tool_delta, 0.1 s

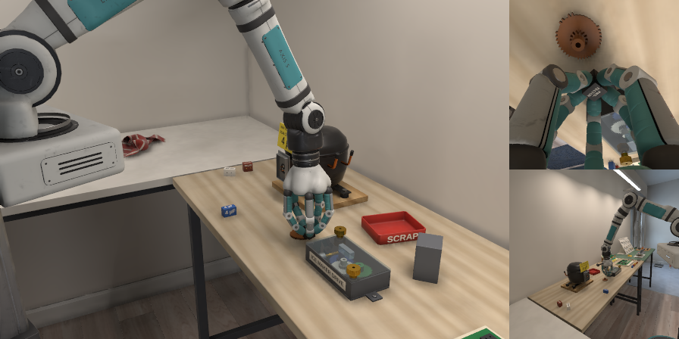R 109 504 946, 5 99 -9, 56 -10 -82, 19, tips 0 -17 147, 18 -6 147, 9 14 146, -11 15 147, -16 -5 147. Base. Camera 550, -1 36 93, 100 3 0

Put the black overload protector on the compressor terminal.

R500500481500500500485t500505497i491503495m497495497r505493496l507501497 B500500500
